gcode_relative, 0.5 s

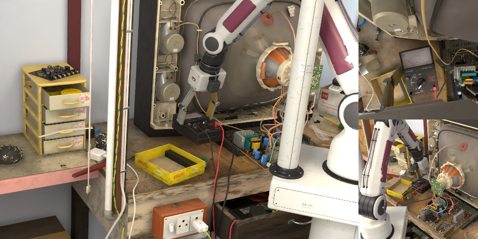R 235 490 872, 17 20 -97, 76 -65 0, 99. Camera -1488 104 1556, 90 23 -37, 27 -96 7

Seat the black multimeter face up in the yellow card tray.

G91 G1 X-104.8 Y29.0 Z4.5 A1.1 B-0.6 C6.2 S89.6
